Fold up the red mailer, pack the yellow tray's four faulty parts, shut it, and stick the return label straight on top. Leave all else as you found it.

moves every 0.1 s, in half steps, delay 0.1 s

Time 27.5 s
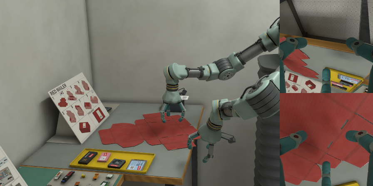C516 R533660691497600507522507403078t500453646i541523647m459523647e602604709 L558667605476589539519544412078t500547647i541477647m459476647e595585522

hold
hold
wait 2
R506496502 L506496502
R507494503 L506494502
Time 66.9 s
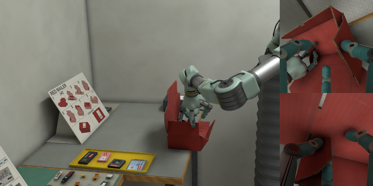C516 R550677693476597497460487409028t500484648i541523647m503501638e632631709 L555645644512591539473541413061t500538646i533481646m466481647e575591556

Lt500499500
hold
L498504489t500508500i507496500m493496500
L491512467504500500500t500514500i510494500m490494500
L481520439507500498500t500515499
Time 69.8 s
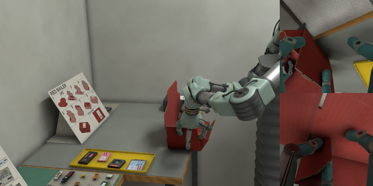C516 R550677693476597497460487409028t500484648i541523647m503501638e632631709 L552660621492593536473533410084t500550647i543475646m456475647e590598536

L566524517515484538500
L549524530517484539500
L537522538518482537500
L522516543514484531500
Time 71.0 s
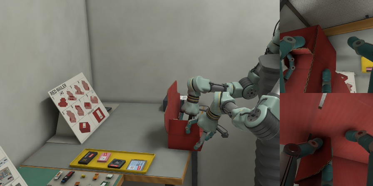C516 R550677693476597497460487409028t500484648i541523647m503501638e632631709 L555664635465585540481535408084t500550647i544476646m457476647e596612546

L486496508m499497500
hold
Li497498501
Lm498497500
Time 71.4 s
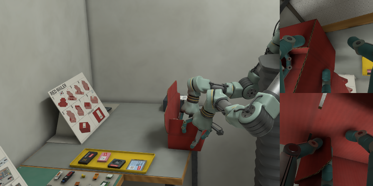C516 R550677693476597497460487409028t500484648i540523647m503501638e632631709 L553664636467586539482535408084t500550647i545476646m458476647e594612547

Li496498500
L500498506
L501498513m498497500
L505496519i496498500
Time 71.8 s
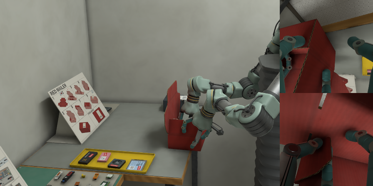C516 R550677693476597497460487409028t500484648i540523647m503501638e632631709 L553664636467586539482535408084t500550647i544476647m457476646e594612548

L506496524498500499500m498495500
L507498526m498493500
L508498529497500501500
L509498527497500501500m498491501
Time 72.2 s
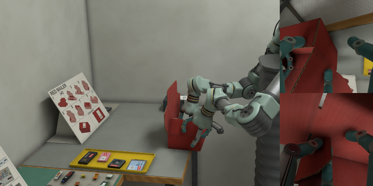C516 R550677693476597497460487409028t500483648i540523647m502501638e632631709 L554664639467587538483534407083t500550647i544475647m456482646e593613551

L510498530498500499500m499487501
L510498530m500485501
L509500527497500497500m501485501
L505504519494502493500m503489500
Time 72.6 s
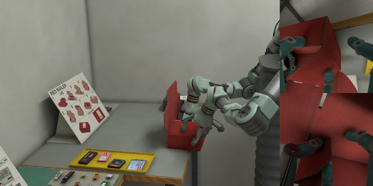C516 R550677693476597497460487409028t500484648i540523647m502501638e632631709 L555663643467587537484533407087t500550647i543475647m453474646e592614555

L500508511492502488500i497498500
L496512505489504483500m504497500
L494514504488504480500m505499500
L495516502488504480500m505500500
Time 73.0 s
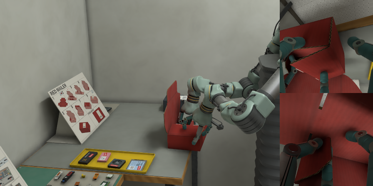C516 R550677693475597497460487409028t500484648i540524647m502501638e632631709 L555665645474591533485530406088t500550647i543474647m455467646e589612559

L493516502488504482500m505501500
L496514500489504485500m504502500
Li497501500m504504501
Li497501500m504505501
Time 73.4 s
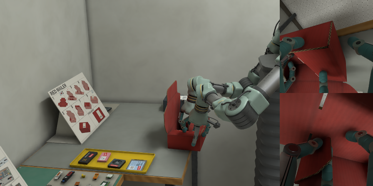C516 R550677693475597497460487409028t500484648i540524647m502501638e632631709 L555667645485595527485525404087t500550647i544473647m458467646e585610563

Li497502500m503505501
Lm503506500
Lm503507500
Li497502500m503507500
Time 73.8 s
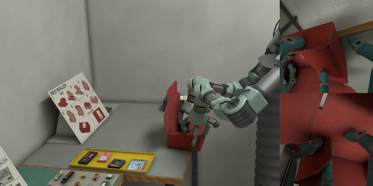C516 R550677693475597497460487409028t500484648i540524647m502501638e632631709 L555667645486595527485525404086t500550647i544474647m457470647e585610563

Lm502508500
L500504496m502508499
L498504495497500497500t500495500i499501500m504507499
L496500494493502484500i500501500m504504500
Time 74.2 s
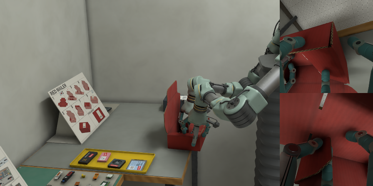C516 R550677693475597497460487409028t500484648i540524647m503501638e632631709 L555667646486595527484525404084t500550647i543475647m457474647e585610563

L492492493488504470500t500495500i501500500
L491488495487506461500t500495500
L491486496486508458500t500495500i500499500
L491486496486508458500t500495500m503504500
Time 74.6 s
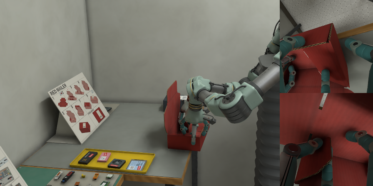C516 R550677693475597497460487409028t500484648i540524647m503501638e632631709 L554665645504598522485522404080t500543647i545475647m458473647e579604569

L486488499487508463500t500495500
L475492503490506475500t500495500m503504500
L467498509495504490500t500494500m503504500
L467504509502506507500t500494500m503505500
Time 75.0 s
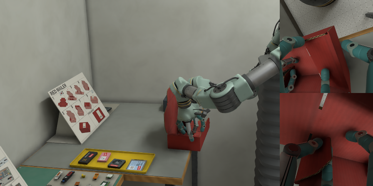C516 R550677693475597497460487409028t500484648i540524647m503501638e632631709 L551663646524596515485519403072t500537647i544474647m463475646e574598579

L476510508507508522500t500494500m502505501
L486516503509512531500t500494500m502505501
L494520500510512534500t500494500m502505501
L498526499504510527500t500494500m502504501
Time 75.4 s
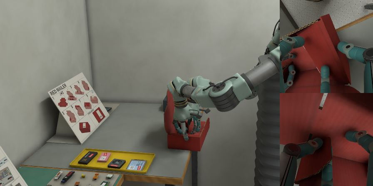C516 R550677693475597497460487409028t500484648i540524647m502501638e632631709 L547664647512598518476521405062t500530647i544474647m470480646e576601576

L499532502499506519500t500494500m502504501
L501538503492502510500t500499500m502504501
L503540503490500505500m502504500
L503538503488500504500m503505500
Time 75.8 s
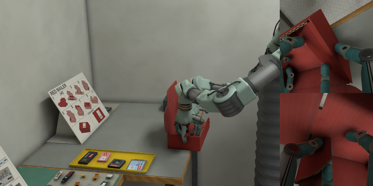C516 R550677693475597497460487409028t500484648i540524647m502501638e632631709 L546669648501598517470517406057t500526647i544474647m473482647e578604577

L504532501488500504500t500500499
L503520499m503505500
Lm503505500
L501504496m503505500
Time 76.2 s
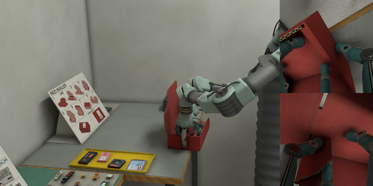C516 R550677693475597497460487409028t500484648i540524647m503501638e632631709 L546674648500599512470511405055t500528647i543474647m476484647e578605580

L502502494m504505500
Lm504505500
L500500494m505505499
Lm506505499
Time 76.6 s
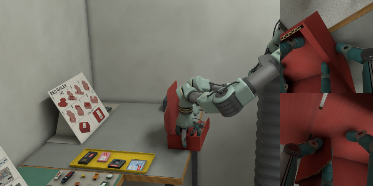C516 R550677693475597497460487409028t500484648i540524647m503501638e632631709 L546674648500599512470511405054t500527646i543474647m477485648e578605580

Lm506506499
Lm506506499
Lm507506498
Lm507506498
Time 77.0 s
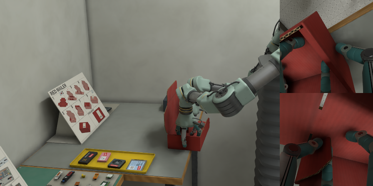C516 R550677693475597497460487409028t500484648i540524647m503501638e632631709 L546674648500599511470511405051t500527646i543474647m481486648e578605580

Lm507506498
Lm506506499
Lm506506499
Lm506506499
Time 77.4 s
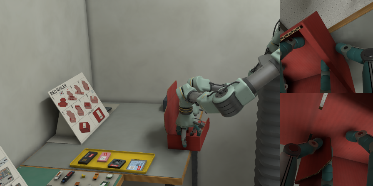C516 R550677693475597497460487409028t500484648i540524647m503501638e632631709 L546674648500599511470511405048t500527646i543474647m485488648e578605580

Lm507507498
L502502494m507507498
Lm508507498
Lm507507498
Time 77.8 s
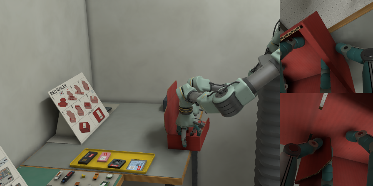C516 R550677693475597497460487409028t500484648i540525647m503501638e632631709 L546674648500599511470511405045t500527646i543474647m489491648e578605579

Lt500492497i489507499m512510492
Lt500479491i471517492m527519478
Lt500468482i457525481m537525461
Lt500467480i464521480m532527462
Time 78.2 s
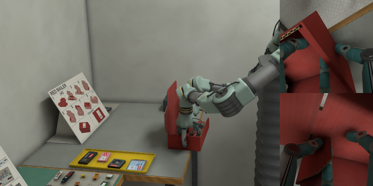C516 R550677693475597497460487409028t500484648i540525647m503501638e632631709 L546674648500599511470511405026t500524645i526485643m500491644e578605579

Lt500464479i479513488m525531470
Lm523531471
Lt500465479i482510490m522529473
Lt500468480m527524467
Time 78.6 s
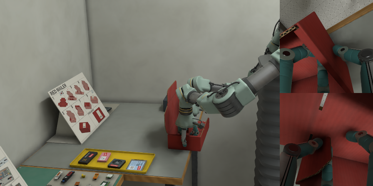C516 R550677693475597497460487409028t500484648i540524647m503501638e632631709 L545674647500599511471510405011t500518644i515496638m506497641e578605579

Lt500468480i480507489m529522466
hold
L504494506510502497500i479507488
L505492504519502495500m529523464
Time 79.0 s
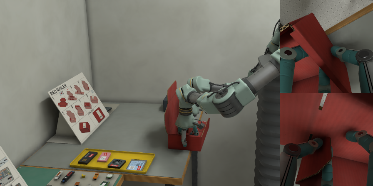C516 R550677693475597497460487409028t500484648i540524647m503501638e632631709 L545674646500599511471510405011t500517645i516496639m507498642e578605578

L504490501527502491500
L502490501529502492500
L502488501524502494500
hold
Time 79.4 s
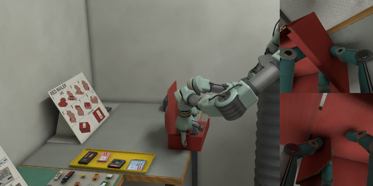C516 R550677693476597497460487409028t500484648i540524647m503501638e633631709 L545673646504597525472525407011t500516645i516495640m507497643e581607572

hold
Li478509485m529524461
hold
hold
L503496508495502502500
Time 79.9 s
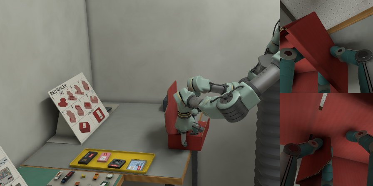C516 R550677693476597497460487409028t500484648i540524647m503501638e632631709 L545673646505596528472528408011t500516645i516494640m506496643e581607571

L505502510483502506500
L504506512475502510500
L506508513470502510500
L506512513469502509500
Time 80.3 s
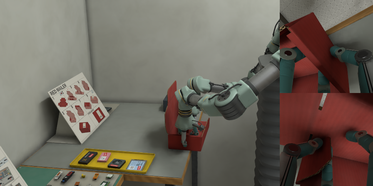C516 R550677693475597497460487409028t500484648i540524647m503501638e632631709 L545674646500599514471513405011t500516645i516495640m507497643e579606577

L506516513469502509500
L505516510476502508500i478508486m528523463
hold
Lm528523464
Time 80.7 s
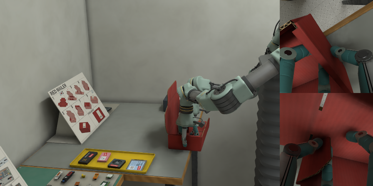C516 R550677693475597497460487409028t500484648i540525647m503501638e632631709 L545675646496600498472496404011t500516645i517496640m508497642e577604585

hold
hold
Rt500507498i504500500m503495496 L503512503t500479488i485505492m520516479
R501516498t500511496i506500499m505492493 L502512501t500495498i496501499m505504496
Rt500516494i508500498m506489490 Lt500501500i501500500m499500500
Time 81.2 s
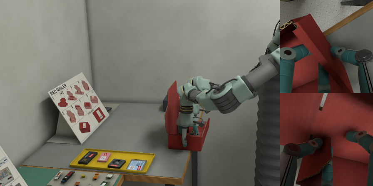C516 R550677693475597497460487409029t500484648i540524646m503502638e632631709 L545675646496600498471496404012t500516645i518495640m508497642e577604585

Rt500519492i510500499m507485487 L502508501t500502500i501499500m498499500
Rt500522490i511500501m508481485 L502490501504502500500t500503500i502499500m497499500
Rt500523489i509499503m509479484 L502464501511502498500t500505500i504497501m494497500
L502442501517500496500t500509501i507493504m481493503
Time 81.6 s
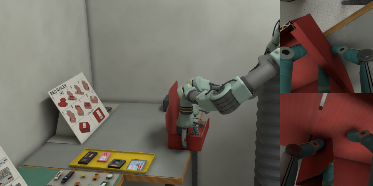C516 R550677693475597497460487409028t500486648i542525644m503504637e633631709 L545674647496600500470499405016t500521645i520494641m504495642e577604583

L501430498519498495500t500510501i506492505m475491504
R503514499t500503498i501500503m503490496 L500428494519498495500t500504501m478493503
Rt500505496i502500503m505485493 L498434489519500495500t500499500i500497502
Rt500507495i502499504m507480490 L496454477515500495500i497500501
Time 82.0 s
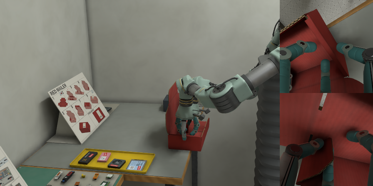C516 R550677693475597497460487409028t500484648i541524646m502502638e633631709 L546661646499599512471512405038t500528646i526486645m480487646e575599575

Rt500512492m508479487 L491476469510500495500t500499500i497501501m497500501
Rt500518491i505500503m509480484 L493494474506500496500i498501501
Rt500525488i508502502m509481483
hold
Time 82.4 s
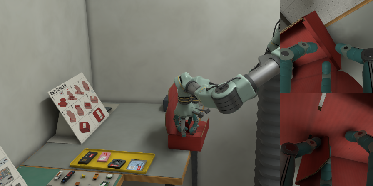C516 R550677692475597496460486409030t500481648i540523647m503498638e632631709 L544658642502598518471517406038t500527646i523487647m477487647e575598569

hold
Rt500511498i504501500m502499496
Rt500516496i506501499m503498494
Rt500521494i508502499m504495492 L500506500
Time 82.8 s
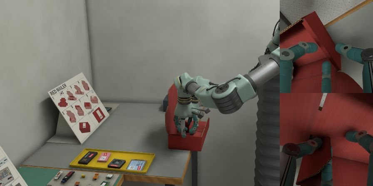C516 R550677693475597497460487409028t500485648i541524646m502503638e632631709 L544659642502598517472517406038t500527646i523487647m477487647e575598569

Rt500522492i509502500m506488489 L500514500
Rt500521490i509502502m509481486 L502518501
Rt500519488i506499503m508479487 L502518501
L503516499
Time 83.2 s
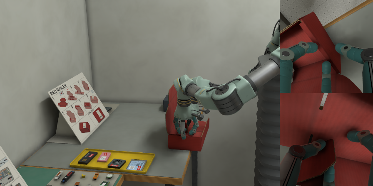C516 R550677693475597497460487409028t500489648i542525645m501507638e633631709 L544661642502598518471518406037t500527646i523487646m477487647e576600570

L501520498
L499526497i500499501
L500530496
hold
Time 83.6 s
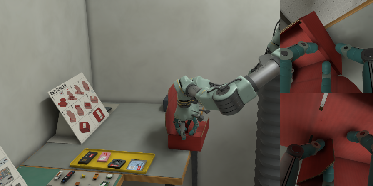C516 R550677693475597497460487409028t500488648i541525645m501505638e632631709 L544662642502598519471519406038t500527646i524487645m477487646e576600570

L500528494
Li500499503
hold
Li499498504
Rt500500499i501499501m504494498 L502526494t500506500i505495504m494497500
R501510496i500500501m501498500 L500518494t500511500i512491504m487493500
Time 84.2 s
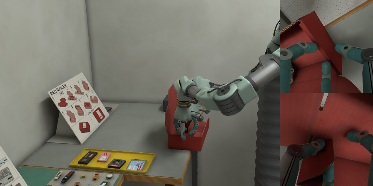C516 R550677693475597497460487409028t500488648i541525645m501505638e632631709 L544662642503598519471519406038t500527646i524487645m477486646e576600570

R501506496t500500499i501500500m499500500 L500510494i514490504m485492500
R503502499t500500499i503502500m498502500 L500508494t500506500i516490504
R503498499t500499500i504503501m497502500 L504508495i517491504m498499500
R506492500507492505500t500497500i505504501m496502500 L506510496i516492503m502501500
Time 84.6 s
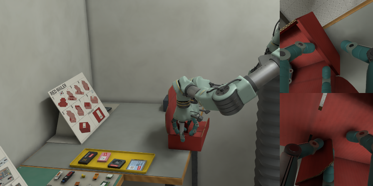C516 R550677693475597497460487409030t500485647i541524645m500507639e633631709 L543662641503598518472518406060t500538646i529482646m463479646e576600569

R508486501510484506500t500480499i514508501m476510505 L508510497i514493503m503502500
R509482504514478508500t500473498i519510500m467513507 L506510496i508497501m503502500
R509478504514478508500t500481499i512506500m474510506 L501498496i497503499
R509478504514476508500t500493500i502500500m486505503 Li492505498
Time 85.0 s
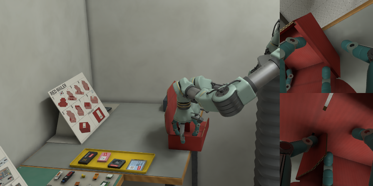C516 R551675693472596501470492405071t500464646i556533646m476516644e635632711 L544664641502598518471517406068t500538646i542475649m466480646e577601569

R511478504512474507500i495496500
R515480510509468505500i493496500m498501501e513500527 Li494504498
R521484512507462505500i493496500 Li497502499
R524488516505456504500i494496501
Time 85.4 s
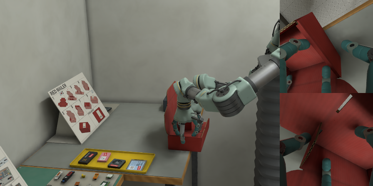C516 R553671694467595502488498401075t500461647i552530646m468519646e638632716 L544664640502598517472517406061t500538646i534480646m467481646e577601569

R526486516503456503500i494496500m499500500 L502492501
R526470516503464503500i494496500 L504474506
R525452514502474501500i494497500 L508458518496500500500
R527436513500482500500i494497500 L518460554487500501500e479480565
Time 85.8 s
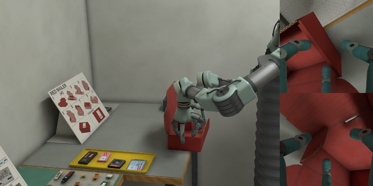C516 R557668697466594496514501401070t500461647i545526646m467519646e641630725 L544661641502598517472517406061t500538646i533481646m467481646e575599569

R531430514494488498500i494497500 L527478590478500502500
R540442513481500495500i493496500 L532510607475500503500
R544462515469510490500i493496500 L529536597477500504500
R548480510464518488500i494497500 L521566566
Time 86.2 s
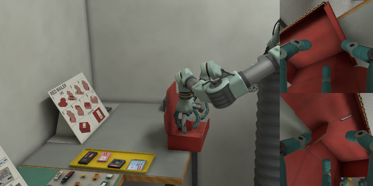C516 R563657699468594488519494402065t500461647i538522646m467519646e644627732 L548660656501600505471505404061t500538646i533481646m467481646e573597591

R547486507463520486500e535500526 L513578537
R543488504463520486500i498499500 L508574514
R542490501463520486500 L505556504500500500500
R543490504462520487500 L503540499
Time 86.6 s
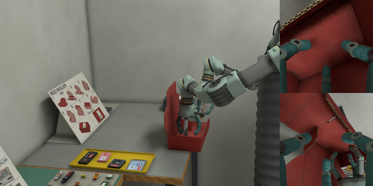C516 R571654700473591469505469405062t500461647i534520647m467519646e651627738 L550673664500600500471500404061t500538646i533481646m467481646e578603600

R547492505462520487500 L503530499
R552494503462520487500 L503526499
R560500495465520486500e564510506 L503522499
R564516480474514490500e567520487 L501516496m499499501
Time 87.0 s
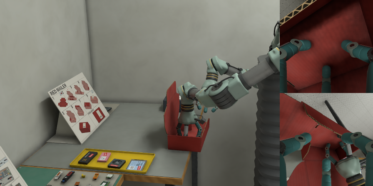C516 R580653701475583451490447416061t500461647i533520647m467519646e662627741 L550679664500600500471500404060t500539646i534481646m468482646e580605601

R559536469485508494500e565528470 L502516494i499499501
R532552472e541528460 Lt500497500i496501500m504501500
R504556484e516526459 Lt500492499i490505499m509505499
R491540495 Lt500488497i485508496m515508496
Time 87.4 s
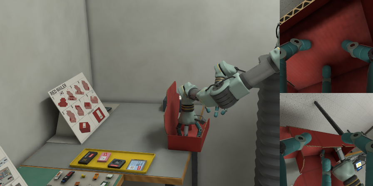C516 R590660696475579444483440422061t500461647i533520647m467519646e671632735 L550679664500600500471500404060t500539646i534481646m468482646e580605602

R493518497
Lt500493499i495503499m504503499
Lt500498501i503498502m496498502
Lt500506503i513493504m486492504
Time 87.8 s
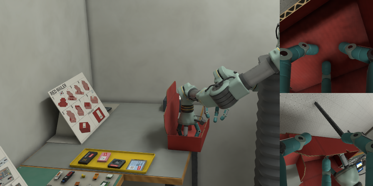C516 R588664696475580445483440422061t500461647i533520647m467519646e671633734 L550679663499600498472498404037t500533644i521488643m480489643e580605602

Lt500507504i514492504m485491504
Lt500507504i515491504m485491504
Lt500506503i513492503m487492503
R500496500 L504516495503500499500i511493502m489493502
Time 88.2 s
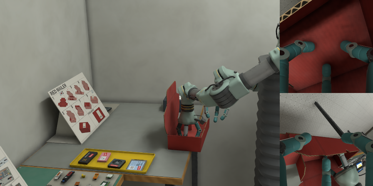C516 R588664696475580445484440422061t500461647i533520647m467519646e671633734 L550679664499600499472499404055t500537647i530483646m470483646e580605602

Lt500505501i510494502m490493502
Lt500505501i508494502
hold
Lt500505501
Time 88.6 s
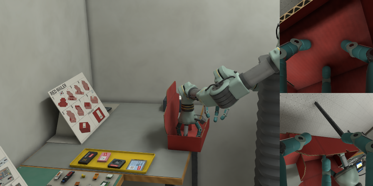C516 R588663696475580445484440422061t500461647i533520647m467519646e671633734 L550678664499600500472499404062t500538647i534481646m465480646e580605602

hold
R489498500 Lt500506500m495497501
R470496506499500497500 Li504496502m496497501
R449496510497502492500 Lm497497501
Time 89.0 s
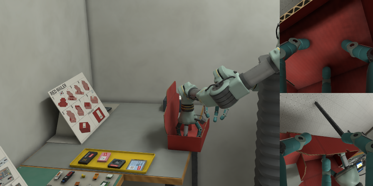C516 R586663697475579444483440422061t500461647i533520647m467519646e669633734 L550678664500600500472500404067t500540647i537479646m463479647e580605602

R436496516497502486500 Li502497502m498498501
R429496511495500481500e405476506 Lt500502501i501497502
R428494502494500476500e396472498 Lt500501501m499498502
R430494486493500478500 Li500498502m500498502
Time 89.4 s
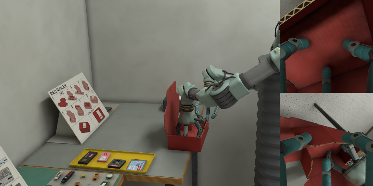C516 R574663699484580442476440424061t500461647i533520647m467519646e652629736 L550678664500600501472501404067t500541647i537479647m464479647e580605602

R435494468496500483500 Lm500499501
R447496454497500490500 Lt500500501i498498501m501499501
R460496442 Lt500499500
R477496433 Li497499501m502499500
